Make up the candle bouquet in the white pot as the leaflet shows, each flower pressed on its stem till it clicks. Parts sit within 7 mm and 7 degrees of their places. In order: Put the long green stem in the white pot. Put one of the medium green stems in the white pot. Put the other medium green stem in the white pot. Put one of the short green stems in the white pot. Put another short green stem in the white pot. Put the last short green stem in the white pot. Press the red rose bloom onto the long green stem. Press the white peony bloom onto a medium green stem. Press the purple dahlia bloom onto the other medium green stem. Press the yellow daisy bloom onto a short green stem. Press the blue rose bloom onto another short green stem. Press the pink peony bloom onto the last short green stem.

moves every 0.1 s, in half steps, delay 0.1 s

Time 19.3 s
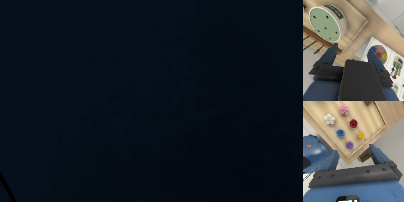C538 R535599347505588548578466553094e503566246 L445600402526594523403524510094e415567313

hold
B495500500
B482500500
B469500500
B465500500
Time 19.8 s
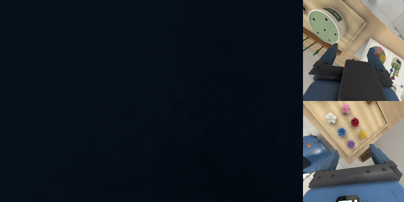C538 R534600344505588547578467553094e501566244 L443601399525594522403524510094e413567310

B471500500
B486500500
hold
hold
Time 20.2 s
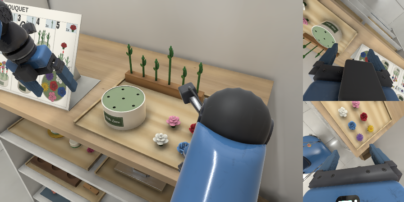C538 R526598331506587549578465552094e495566233 L436598386526593524404525510094e407567300

hold
hold
hold
hold
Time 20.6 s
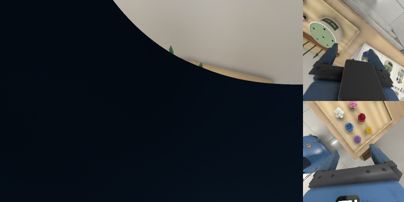C538 R529600336505588547578467553094e496566234 L438601391525594522403524510094e408567301

hold
hold
hold
R504502488 L515498511497488497497 B500500500
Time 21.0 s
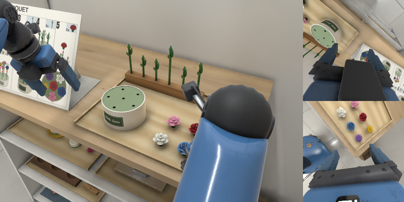C538 R528599334506588548578466553094e496566233 L437600389526594523403524510094e408567300

R500498461 L529490512494476491491
R498496436 L543484517490460487500
R499498421 L559480524487448484485
R500500418 L569478533486440482500
